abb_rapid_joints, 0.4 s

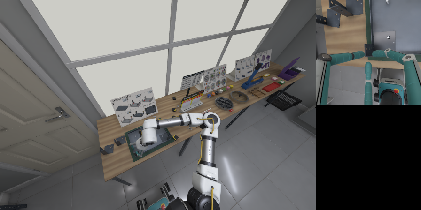R joints 121 45 -103 119 -83 62 19, 491 -12 135, 25 34 -91, -53 -74 -42, 21, tips 0 -16 199, 15 8 199, -15 9 199. Torso joints 239. Base. Camera 174 -42 956, 59 -29 -75, -44 -90 0
MoveAbsJ [121.1,45.3,-102.8,119.2,-82.8,62.3,19.4], vmax, fine, tool0;
g_MoveTo 20.8;
Set_thumb [0.0,-16.3,198.9];
Set_index [14.9,8.2,199.4];
Set_middle [-14.7,8.5,199.3];
Set_torso [239.0];
Set_base [0.0,0.0,0.0];

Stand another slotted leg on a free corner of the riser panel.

MoveAbsJ [120.9,44.8,-102.8,118.7,-82.7,62.3,19.4], vmax, fine, tool0;
g_MoveTo 20.9;
Set_thumb [0.0,-17.0,199.0];
Set_index [15.4,8.5,199.4];
Set_middle [-15.3,9.2,199.2];
Set_base [9.7,4.3,0.0];
